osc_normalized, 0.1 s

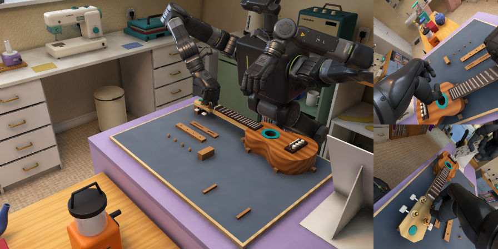R 429 29 90, 0 0 -100, -10 100 0, 5, tips 14 32 124, 16 58 126, 7 45 63, -10 43 56, -22 42 51. L 434 236 203, 0 0 -100, -100 0 0, 10, tips 17 -29 106, 17 -65 108, 6 -43 74, -10 -40 66, -21 -39 59. Base. Camera 1245 870 686, -55 -66 -51, -77 64 -1

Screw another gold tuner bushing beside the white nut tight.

[-0.006, -0.004, 0.011, -0.001, -0.002, 0.126, 0.88, 0.005, -0.019, 0.000, -0.001, 0.018, 0.000, 0.000, 0.000, 0.000, 0.000, 0.000, 0.000, 0.000, 0.000, 0.000, 0.000, 0.000, 0.000, 0.000, 0.000, 0.000, 0.79, 0.000, 0.000, 0.000, 0.000, 0.000, 0.000, 0.000, 0.000, 0.000, 0.000, 0.000, 0.000, 0.000, 0.000, 0.000, 0.000, 0.000, 0.000]
